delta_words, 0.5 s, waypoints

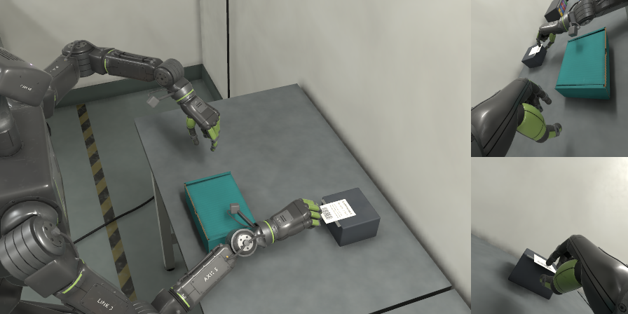R 196 1085 974, 69 60 40, 57 -80 21, 9, tips 14 30 125, 15 64 125, 6 44 75, -10 40 66, -21 39 59. L -93 1043 1210, 6 100 -5, -84 8 54, 26, tips 15 -19 125, 15 -75 125, 6 -44 74, -10 -40 66, -21 -39 60. Base. Camera 1165, 0 67 74, 100 0 0

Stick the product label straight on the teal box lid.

R right 0 open 1i500501500m500500500r500500500l500500500 L right 26 down 5 near 36 tipnear 2 cw 27 tipright 2 open 1t500500500i500501501m500500500r501500500l500500500 B500500500
